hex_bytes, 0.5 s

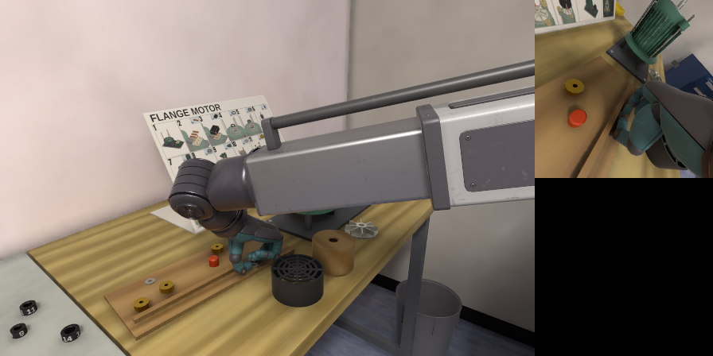R -37 371 550, 1 100 1, 69 -2 72, 0, tips 18 36 104, 19 60 104, 7 33 78, -8 29 71, -16 30 62. Base. Camera 1194, -1 33 94, 100 4 0

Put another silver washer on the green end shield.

80A81B643800800800FFF80080080080D7F57FB8017FE7DE8027FC7E47FC8037F1800800800
